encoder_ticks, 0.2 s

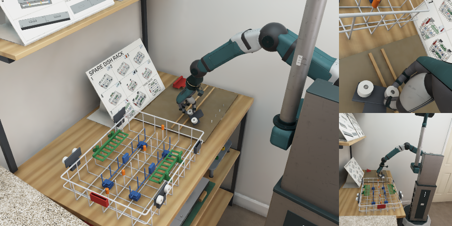R joints -93 61 72 30 -30, 32 635 68, 31 -25 -92, -44 82 -37, 9, tips 16 32 124, 15 67 125, 6 45 63. Torso joints 751. Base. Camera -1046 -105 998, 63 51 -58, 63 -78 0
992,2742,2864,2389,1710,9,16,32,124,15,67,125,6,45,63,751,0,0,2048

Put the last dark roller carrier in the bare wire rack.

987,2760,2820,2483,1550,0,16,45,120,17,54,121,6,45,63,752,0,0,2048
